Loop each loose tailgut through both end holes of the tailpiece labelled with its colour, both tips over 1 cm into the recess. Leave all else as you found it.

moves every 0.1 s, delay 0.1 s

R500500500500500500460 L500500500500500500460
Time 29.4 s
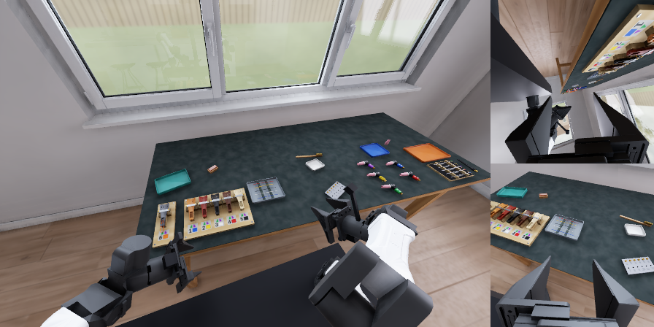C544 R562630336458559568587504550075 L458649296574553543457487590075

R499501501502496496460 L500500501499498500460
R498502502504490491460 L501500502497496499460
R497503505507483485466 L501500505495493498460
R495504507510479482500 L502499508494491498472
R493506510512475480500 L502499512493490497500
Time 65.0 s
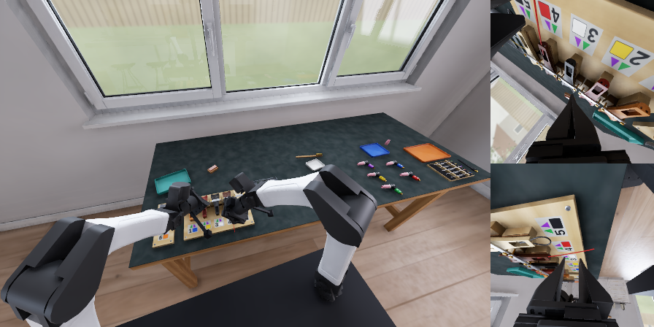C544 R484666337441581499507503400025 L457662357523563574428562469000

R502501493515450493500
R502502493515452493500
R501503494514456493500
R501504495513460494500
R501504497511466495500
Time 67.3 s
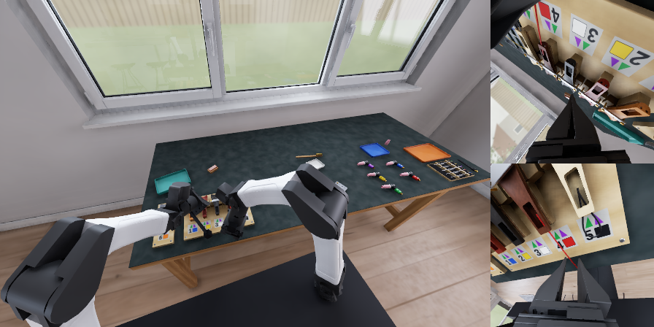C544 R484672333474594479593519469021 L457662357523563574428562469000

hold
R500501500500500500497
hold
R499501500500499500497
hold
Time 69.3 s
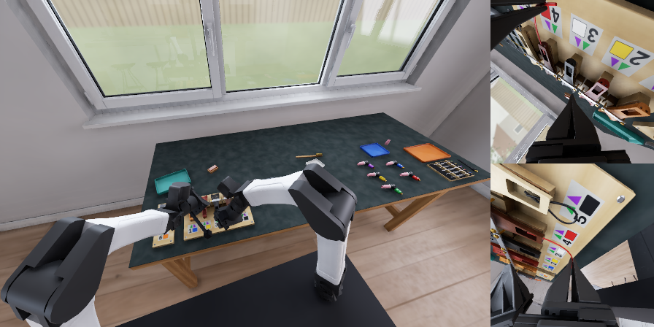C544 R478668335447583485548516414002 L457662357523563574428562469000

R497499507484541504500
R499499508483541503500
R502500508482541502500
R504501508482541501500
R506502507483540498500
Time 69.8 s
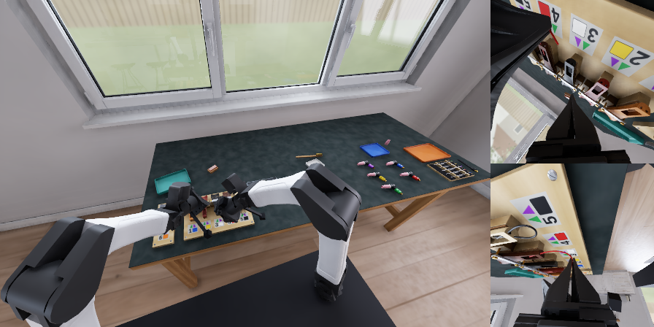C544 R476667338437577502486491401002 L457662357523563574428562469000

R507504506483540495500
R508504505484538493500
R510504504484536492500
R511504503485534492500
R512505502487532492500
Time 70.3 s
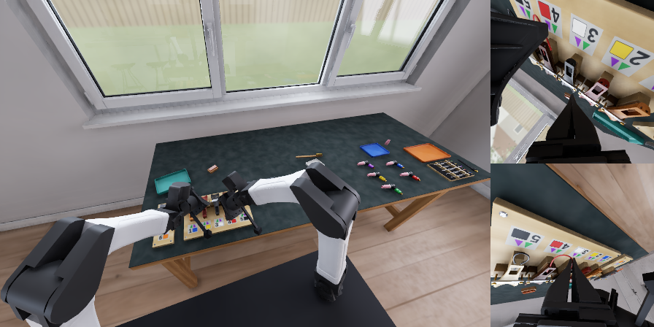C544 R478668341447583517432471432002 L457662357523563574428562469000

R513505502489529491500
R513506502490525491500
R512505501493519493500
R510505499
R508504499498504496500
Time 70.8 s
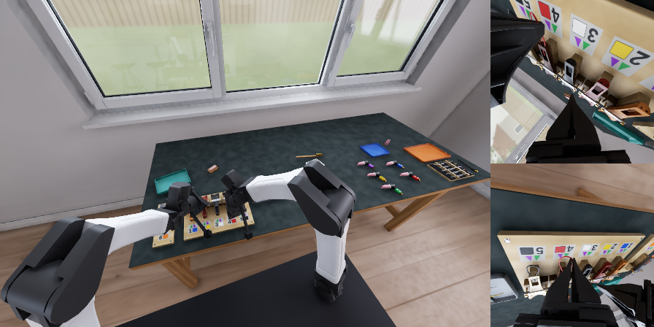C544 R481668342461589522411469468002 L457662356523563574428562469000

hold
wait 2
R507502499
R507502500
R507502502500501497500
R507503503
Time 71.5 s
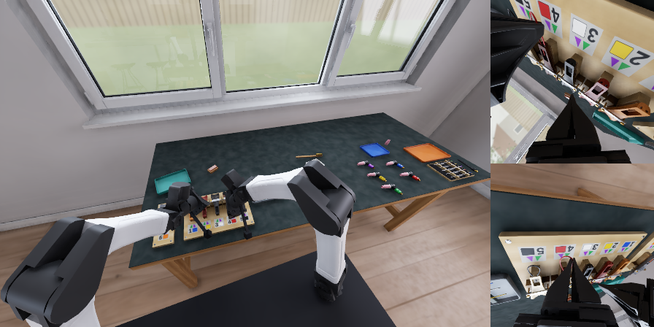C544 R481668342461590522410469469002 L457662357523563574428562469000

hold
R506503502
hold
hold
hold
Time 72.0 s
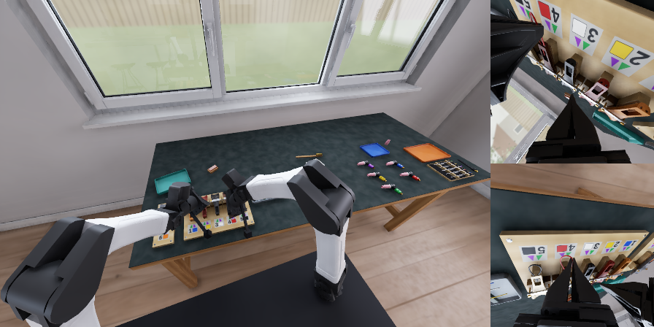C544 R481668343461590522410469469002 L457662357523563574428562469000

R507503504
R507504507501500497500
R507504508
R506503508502501498500
R505501510503501498500
R503500512505502498500
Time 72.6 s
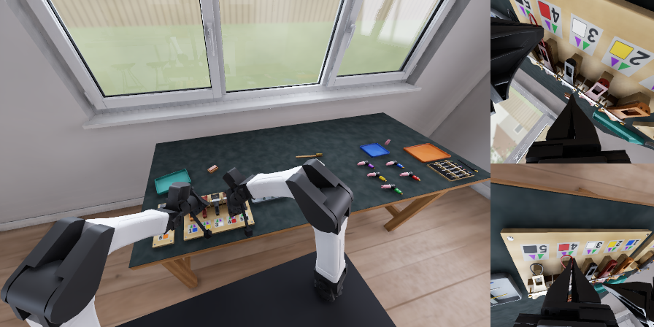C544 R482669344461590521410469469002 L457662357523563574428562469000

R503500511505501498497
R503500510
hold
hold
R504501509
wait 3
R503502512
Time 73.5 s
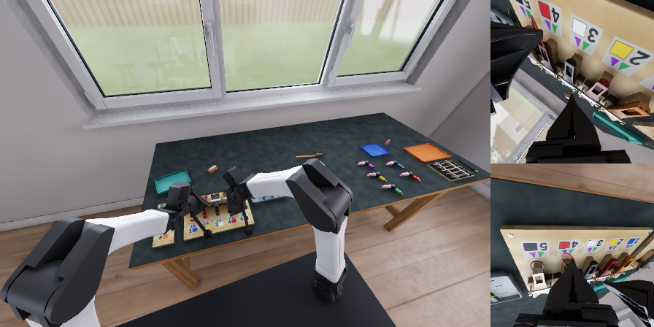C544 R482669346461589522410469469000 L457662357523563574428562469000

R503502515503501498500
R502501518504502498500
R501500520506502498500
R501500518
R503500515
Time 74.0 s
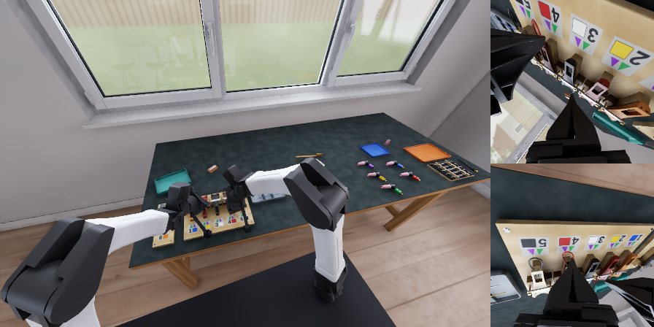C544 R481669348461589522410468470000 L457662357523563574428562469000

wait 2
R495498513507501500500
R489496511507500501512
R490497509506500501500
R495499508505500501500
R499500504503500500500
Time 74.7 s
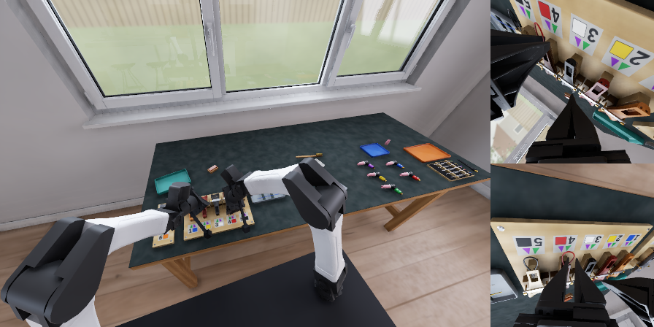C544 R479668347461590521411468469012 L457662357523563574428562469000

R501499498501500499500
R501499496
R501499495501501499500
R500501496
R499502497
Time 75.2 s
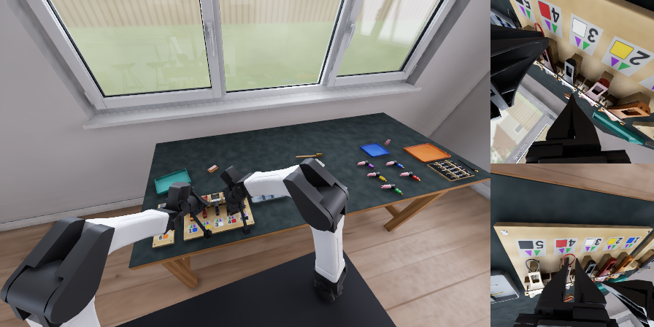C544 R479668345462590521410469469012 L457662357523563574428562469000

hold
hold
hold
R499500501500500500497
hold
R499500500500500500497
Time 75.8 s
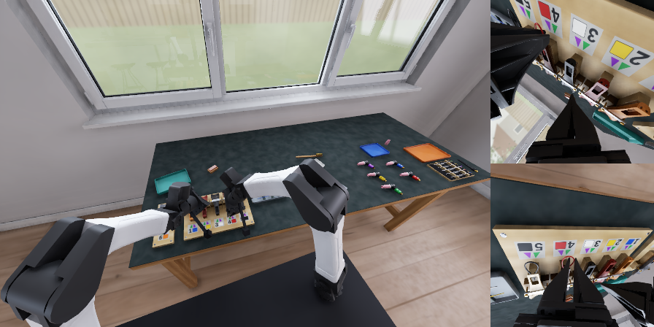C544 R479669345462590521410469469008 L457662357523563574428562469000

R500500500
R500500501
R507501503501501499500
R513501505501501498500
R511501510503501498500
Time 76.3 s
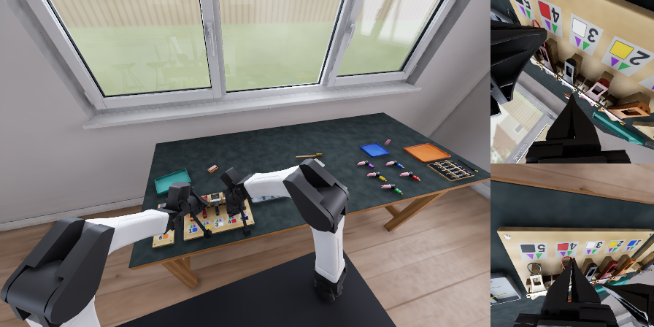C544 R481669345463591521409470470001 L457662357523563574428562469000

R505500516505501499500
R502500519506501499500
R502500522507502499500
R502500523508502499500
R502499523509502499500
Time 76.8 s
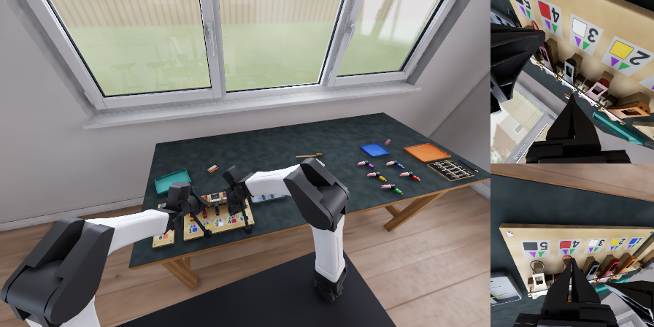C544 R482669347462590521410469470001 L457662357523563574428562469000

R503499523
hold
hold
R502498521513504499500
R501497521517505501500
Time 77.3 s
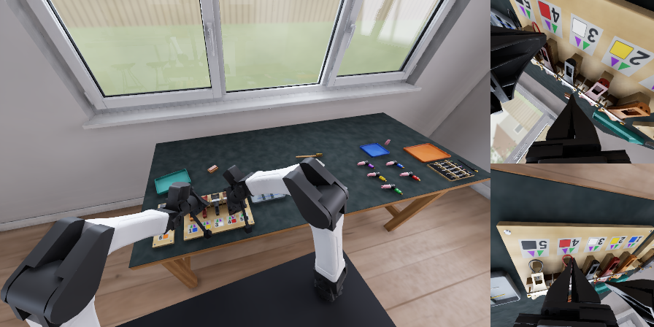C544 R481669348461590521410468469001 L457662357523563574428562469000

R501498520519506501500
R502497519518507501500
R503497518515506501500
R503496518
hold
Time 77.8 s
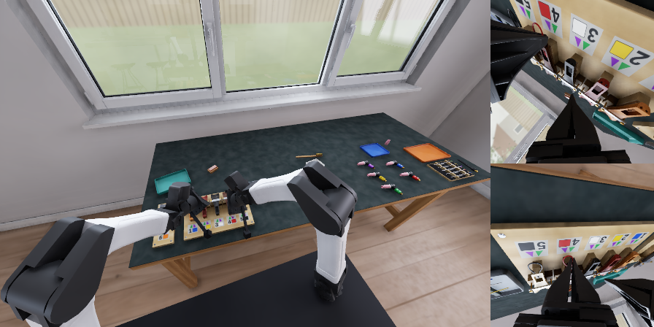C544 R481670348458584534410468469001 L457662357523563574428562469000

hold
hold
R497495515500500497500 L497499500
R493495512494497496511 L494499499
R493496510494497497500 L490500497
R494498508499498499500 L486500496
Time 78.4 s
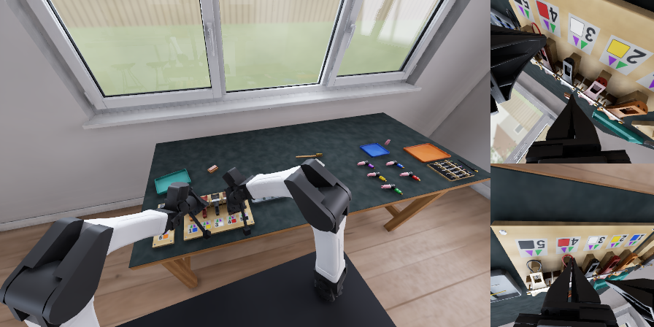C544 R479669347459588524411467469011 L455662356523563574428562470000

R499500504502500498500 L482499495501500500500
R502498501501500499500 L480499495
R508489503502497499500 L479499495501501499500
R516479507505493498500 L481499496
R525477515509485498500 L486498497
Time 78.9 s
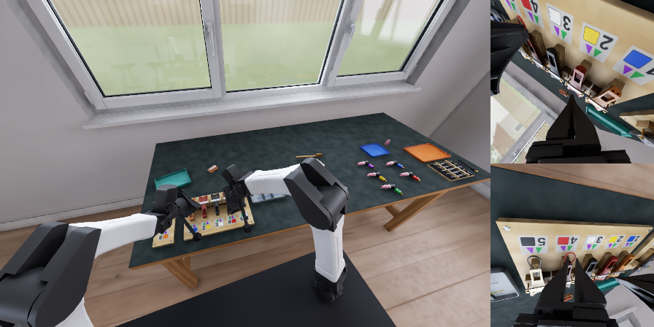C544 R481667347461590521411469466012 L447662354524563574428563470000

R533482520513477498500 L489498498501500500500
R539489527517470497500
R543495530519465497500
R547502535521461497500
R549507536522459497500
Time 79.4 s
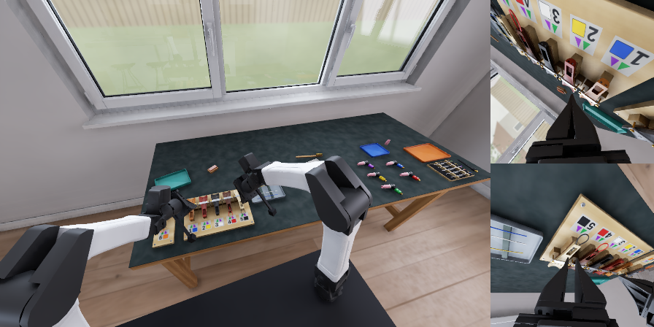C544 R498661358455586524433486427012 L443661353524562574429563470000

R549511536523458496500
R547513534523459497500
R541515531521461497500
R534515527519464497500
R525515520517469498500
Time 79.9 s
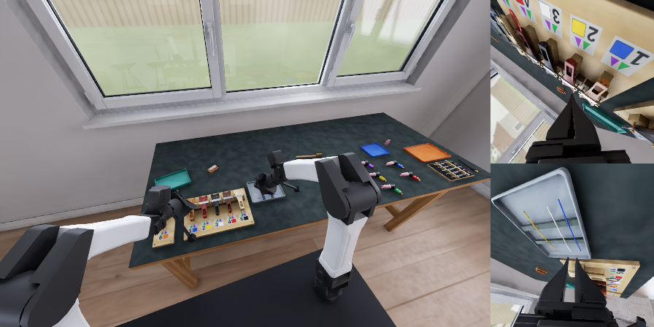C544 R519666374445581521492520402012 L443662353524562574429563470000

R517514513513475498500
R509510506508484499500
hold
R501501500
hold
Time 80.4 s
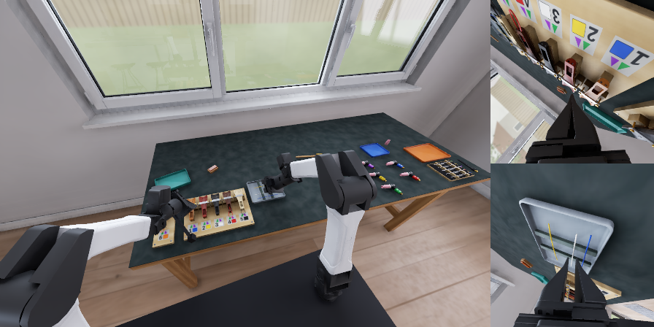C544 R525671378442579517520535408012 L443662353524562574429563470000

R498502499
R495506501
R492510502
R492509502
hold
hold
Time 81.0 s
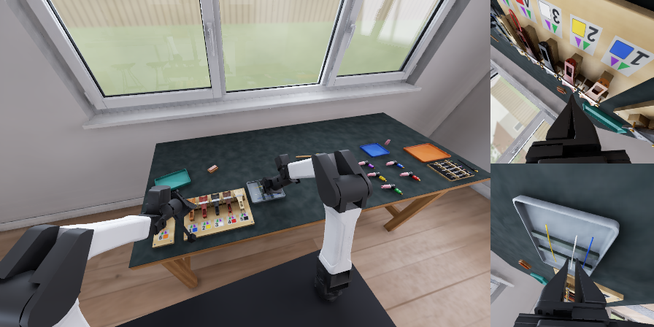C544 R523673379442579517520534408012 L443662353524562574429563470000

R500501500
hold
hold
R500502501500500500500
R500503501500500500497
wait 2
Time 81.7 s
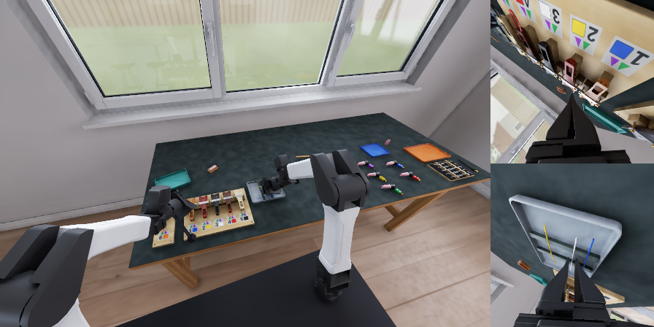C544 R523674379441579517520534408009 L443662353524562574429563470000

R500500501501500500497
hold
R500500500500500500497
hold
hold
